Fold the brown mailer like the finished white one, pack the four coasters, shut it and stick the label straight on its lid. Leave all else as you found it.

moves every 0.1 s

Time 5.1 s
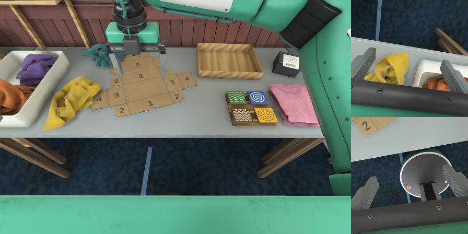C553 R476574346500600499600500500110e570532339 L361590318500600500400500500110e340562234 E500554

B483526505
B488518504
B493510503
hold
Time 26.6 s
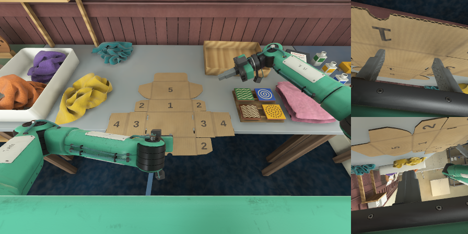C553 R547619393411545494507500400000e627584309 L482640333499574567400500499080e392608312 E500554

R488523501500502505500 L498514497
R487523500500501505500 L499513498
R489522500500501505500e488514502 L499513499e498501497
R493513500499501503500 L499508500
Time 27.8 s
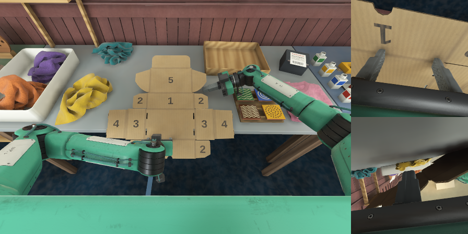C553 R530636392407537498502500400000e619596309 L481646332499574567400500499080e391610310 E500554

R465508499500500505500
R473503499500500504500 L499497500501500500520
R485500499 L493484505504501500500
R494498499500500501500 L487472511508501500500
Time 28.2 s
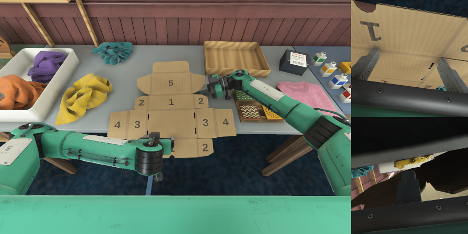C553 R521638391406533498502500400000e613601311 L479642334500571570400500500100e389609310 E500554

L482476523510500500500e479479502
L479489533510500500500e475479498
L478499537511500500500e475484492
L479506533511500500500e479490489
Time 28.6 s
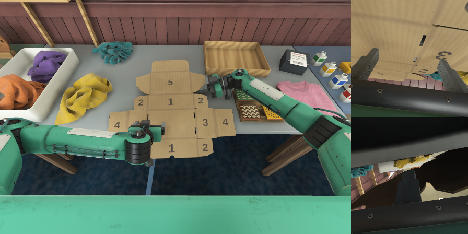C553 R520638391405533498502500400000e613601311 L470638348500559581400500500100e380600308 E500554

L487510519507500500500
R500497497500501501500 L496511505
R499485487500501505500 L499513500
R498474475500501508500 L500515499
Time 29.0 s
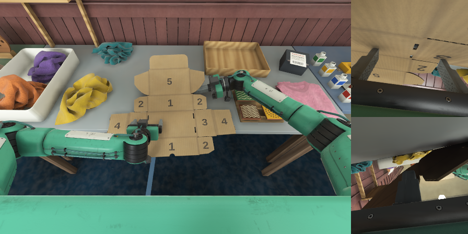C553 R520634388404528499501500400000e615602309 L468641352501555584400501500100e376600306 E500554

R497473465500497506500e521497485 L499514499
R495477460500491503500 L499512498
R493487459500486500500
R492496461500483498500 L498512498497500501500
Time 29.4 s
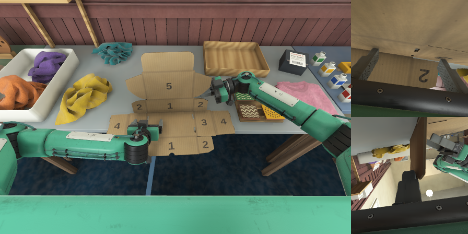C553 R519626372404525486514501401000e623600304 L468641353500553585400500500100e376601306 E500554

R490501467500482497500
R489503471501482496500
R488507474502484492500
R488510476503487489500
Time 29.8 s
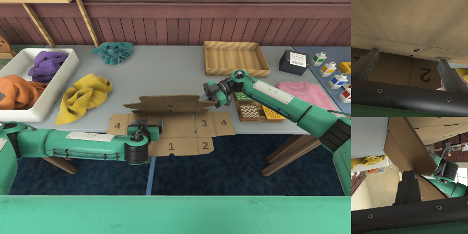C553 R516628360413534465538501407000e621598307 L469641353500553585400500500100e377601306 E500554

R489513478505491487500
R492514480506495487500
R496508488504498492500
R497503496501500497500
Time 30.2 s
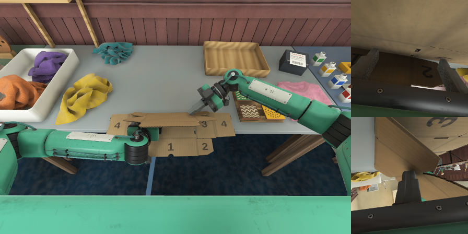C553 R514632355421548462543501410000e621594310 L468641353500553585400500500100e377601306 E500554

R499495509499505500500
R503489522498511503500e504496499
R508491531498515504500
R512498534499516502500
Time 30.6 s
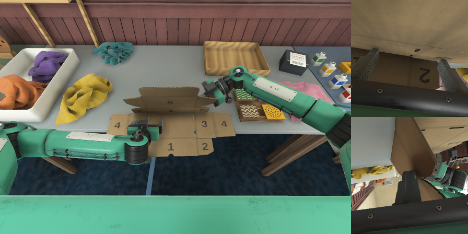C553 R516628365414544475527500404000e623593309 L469641353500553585400500500100e377601306 E500554

R514506529500515501500
R516511523500514500500
R517514515500512498500
R519515509501510496514
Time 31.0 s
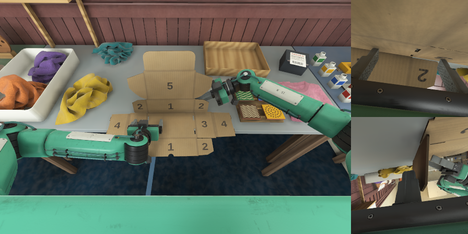C553 R524634374411546493508500400000e626594305 L469641353500553585400500500100e377601306 E500554

R522515505501508494500
R524513503500507493500
R515508502500504495500
hold
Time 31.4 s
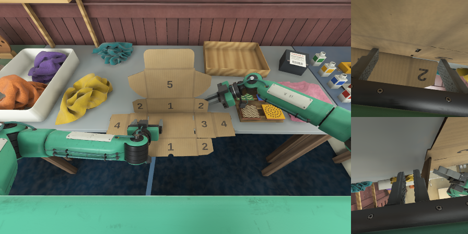C553 R531638375415552500500500400014e631592301 L468641353500553585400500500100e376601306 E500554

hold
hold
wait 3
R499500500
hold
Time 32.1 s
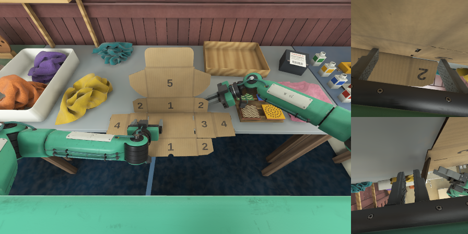C553 R531638375415553500500500400014e631592301 L468641353500553585400500500100e377601306 E500554

hold
R499499493500499500520
R498498486500498502540
R494495486500499505536
